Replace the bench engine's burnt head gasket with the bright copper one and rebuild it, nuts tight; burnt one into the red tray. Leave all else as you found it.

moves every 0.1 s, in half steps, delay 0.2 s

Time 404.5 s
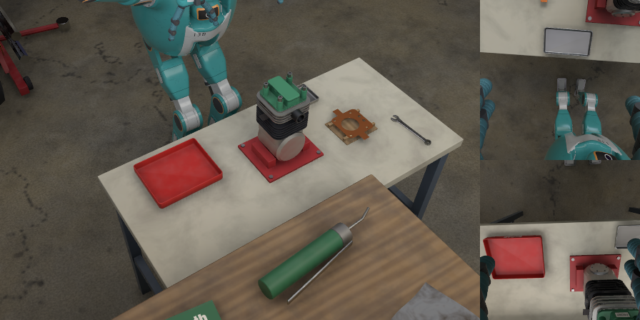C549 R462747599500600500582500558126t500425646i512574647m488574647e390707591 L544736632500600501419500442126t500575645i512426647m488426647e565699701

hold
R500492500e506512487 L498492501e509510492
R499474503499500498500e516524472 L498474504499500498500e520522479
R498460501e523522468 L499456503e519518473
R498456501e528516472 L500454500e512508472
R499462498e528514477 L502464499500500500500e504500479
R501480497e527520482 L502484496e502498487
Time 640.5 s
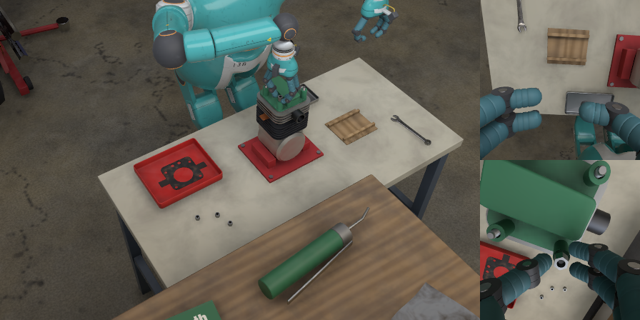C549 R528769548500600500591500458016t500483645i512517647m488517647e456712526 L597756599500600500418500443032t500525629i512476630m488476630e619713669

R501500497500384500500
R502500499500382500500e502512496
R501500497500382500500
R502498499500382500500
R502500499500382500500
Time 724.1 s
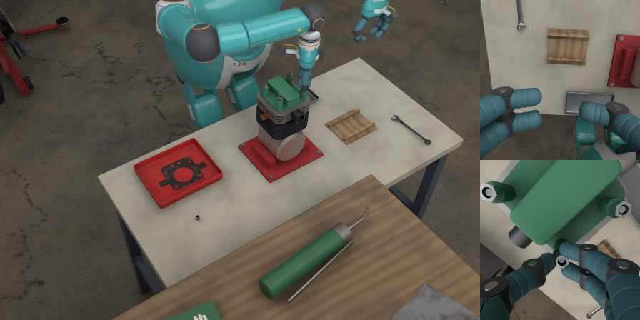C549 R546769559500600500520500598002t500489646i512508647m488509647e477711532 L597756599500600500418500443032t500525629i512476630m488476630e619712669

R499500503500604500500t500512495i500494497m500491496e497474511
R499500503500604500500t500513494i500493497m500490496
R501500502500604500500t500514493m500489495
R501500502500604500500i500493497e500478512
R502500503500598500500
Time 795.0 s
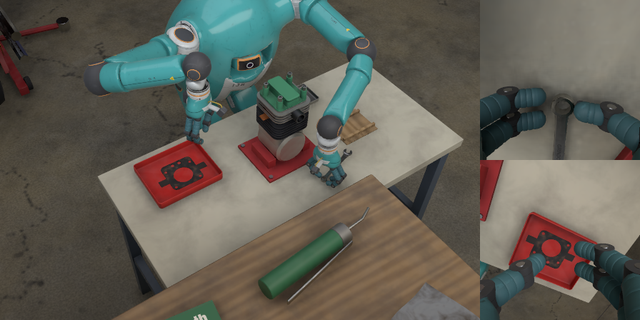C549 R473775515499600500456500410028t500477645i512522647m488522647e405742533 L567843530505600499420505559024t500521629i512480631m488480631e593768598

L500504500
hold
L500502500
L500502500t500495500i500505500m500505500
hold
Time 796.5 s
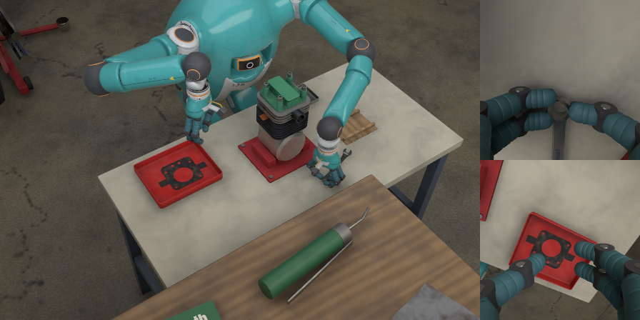C549 R473775515499600500456500410028t500477645i512522647m488522647e405742533 L567844530505600499420505559011t500516628i512489630m488487630e593769598

Lt500492496m500508496
L500506500t500491496i500507496
Li500508496m500509496
hold
L502504499
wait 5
L500494500
L500490500
L502484499t500492496i500507496m500508496
L500480500t500494497i500506497m500507497
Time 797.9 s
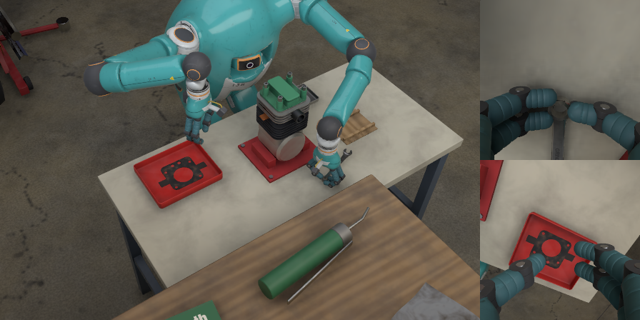C549 R473775515499600500456500410028t500477645i512522647m488522647e405742533 L567844530505600499420505559011t500515629i512489631m488487631e593769598

L500478500
L500480500
L502478499t500493497m500507496
L500474500t500492496i500507496m500508495
L500472500t500491496m500509495
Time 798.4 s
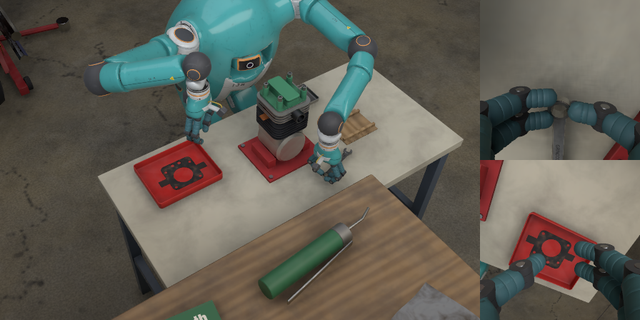C549 R473775515499600500456500410028t500477645i512522647m488522647e405742533 L567839530505600499420505559011t500516629i512489631m488487631e593766598

L500474500t500491495i500508496
L500484500
hold
hold
R485500495 L500484500t500489494i500509495m500511494
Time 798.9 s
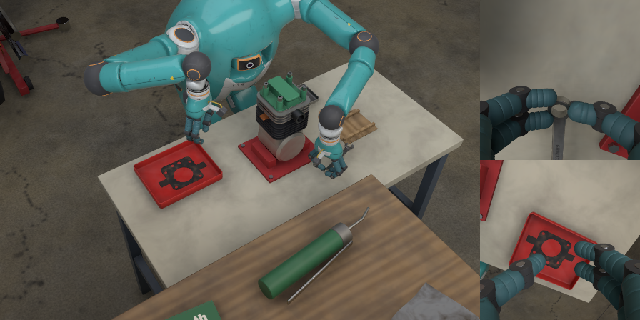C549 R473775515499600500456500410028t500477645i512522647m488522647e405742533 L567833530505600499420505559011t500515629i512489631m488487631e594763598

R468500488 L500466500t500488493i500510494m500512493
R452500484 L500444500501500502500
R444500479 L500426500
R441500478 L503406501502500503500
R443500477 L504394500
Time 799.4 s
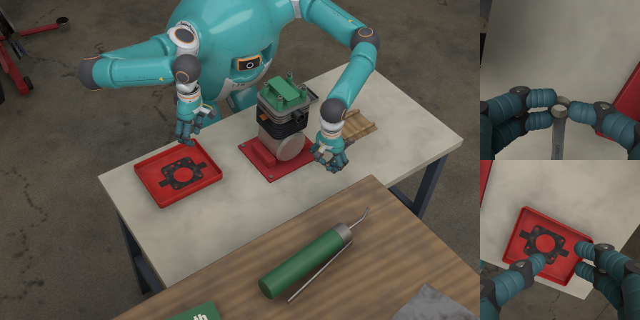C549 R464775511499600500456500410028t500477645i512522647m488522647e399740539 L567822530504600499420504559010t500515629i512489631m488487631e594757599

R452500481 L506388499501500502500
R463500487 L506386499502502503500
R480500493 L506386499502500503500
L506386499502500503500
L504386500
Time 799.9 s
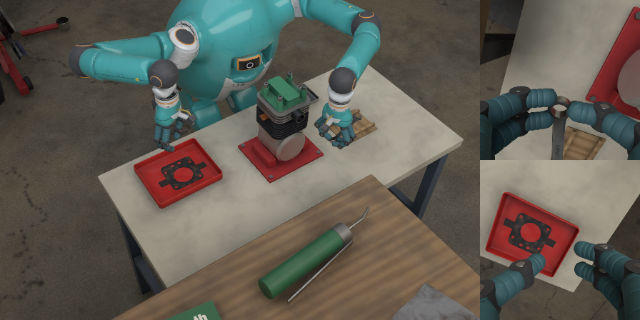C549 R453775507499600500456500410028t500477645i512522647m488522647e393737546 L568795530501600500420501560010t500515629i512489631m488487631e593746600

L504388500501500502500
L502388503500494504500
L497396511502482503500
L482428529504456502500e487446521
L467464547504432502500e521456536
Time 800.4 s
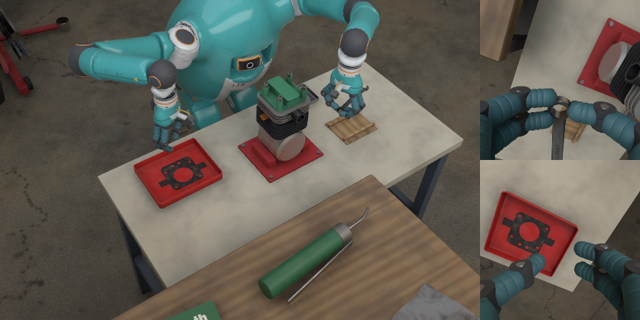C549 R453775507499600500456499410028t500477645i512522647m488522647e393737547 L569765530497600500418498557010t500515629i512489631m488487631e585732600

L461488557504420502500e537472541
L457500557505416501500e535482540
R500500500 L456504555505416501500e529484534
L456502555505416501500e522478534
L458502556506416503500
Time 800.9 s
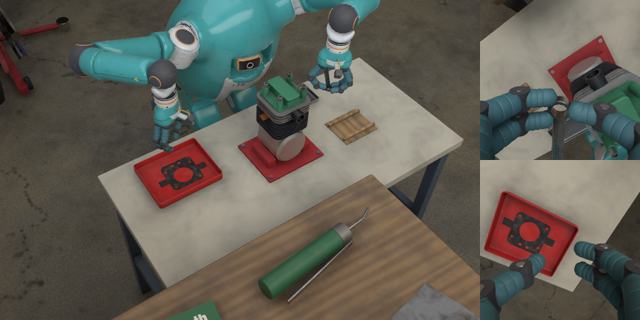C549 R453775507499600500456499410028t500477645i512522647m488522647e393737546 L560758543496600501400496495010t500515629i512489631m488487631e589722608

L458502556506416503500
L457502554508416502500
L456502555507416500500
L456502555507418500500
L458502556506418503500
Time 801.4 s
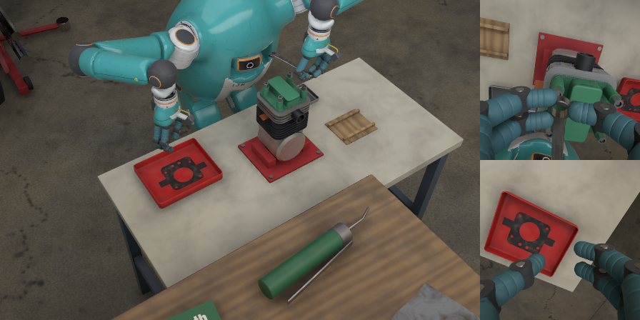C549 R453775507499600500456500410028t500477645i512522647m488522647e393737547 L548759558494600501432497427010t500515629i512489631m488487631e593716616

L458502556508416502500e505482525
L458502556508416502500e506492515
L457502554508416502500e508502507
L457502554510416501500e508506502
L457502554510418501500e504504500
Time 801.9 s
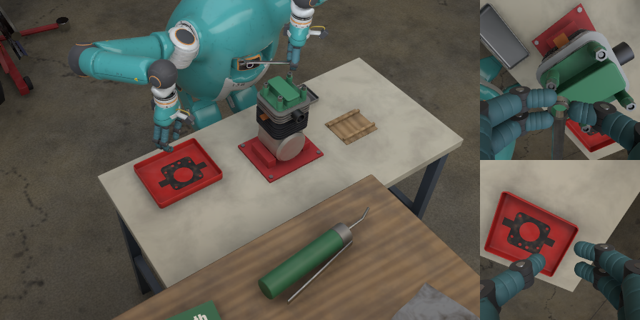C549 R453775507499600500456499410028t500477645i512522647m488522647e393737547 L536759573492600502502502400010t500515629i512489631m488487631e594710623

L456502555510418501500e502502499
L457502554510416501500m500513492e500500500
L458502556510416501500e498502497
L457502554509416499500e494500494
L457502554510418501500e488486503
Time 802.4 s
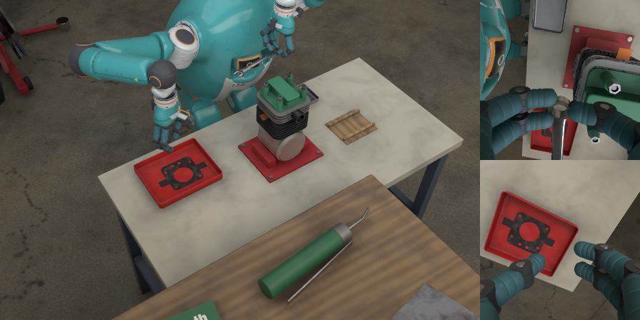C549 R453775507499600500456499410028t500477645i512522647m488522647e393737547 L525760587490599503570509430010t500515629i512489631m488487631e595710623

L459500553510420501500e483468519
L462500550510426501500
L468504541509438499500
L477506532507452500500
L486514520503470501500
